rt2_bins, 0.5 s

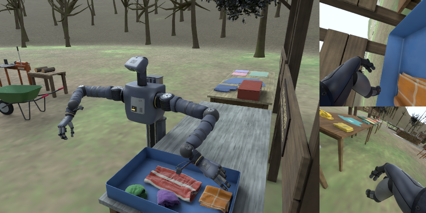R 516 -284 962, 8 26 -96, 100 1 9, 34, tips 15 22 124, 24 71 125, 6 71 125, -10 40 66, -22 39 60. L 441 717 934, -32 59 -74, -60 -73 -33, 52, tips 15 -13 124, 24 -80 125, 6 -80 126, -10 -40 66, -21 -39 59. Base. Camera 1266 896 1616, -80 -49 -34, -52 86 -2

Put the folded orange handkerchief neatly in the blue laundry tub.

0 128 128 128 128 128 128 163 128 128 128 128 128 128 128 128 128 128 128 128 128 128 128 115 119 125 84 113 77 117 128 128 128 128 128 128 128 128 128 128 128 128 128 128 128 128 128 128
